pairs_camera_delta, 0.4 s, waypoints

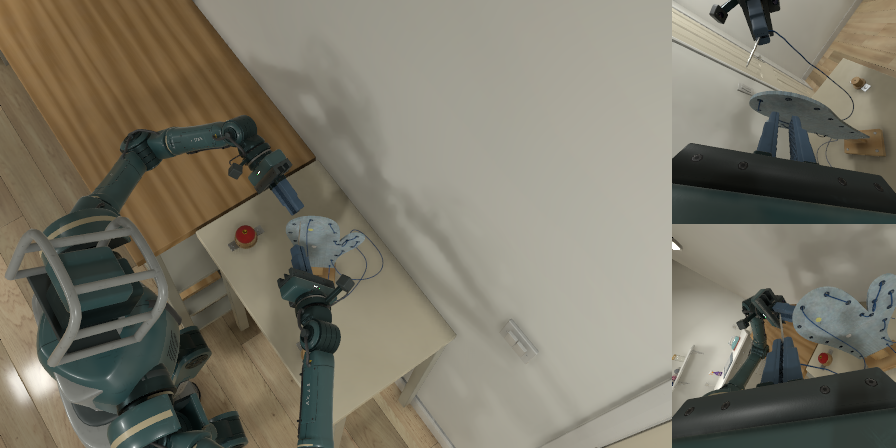R -78 58 1498, -23 -74 63, 73 29 62, 2. L -90 -38 1603, 59 81 -3, -45 36 82, 15. Base. Camera 1754, 3 -42 -91

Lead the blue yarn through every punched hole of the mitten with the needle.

R: position x=-16 y=+14 z=+55 rotation rx=-3.3 ry=-3.7 rz=+0.2 grip=-2 | L: position x=-1 y=+11 z=-5 | base forward=+0 left=+0 turn_left=+0.0
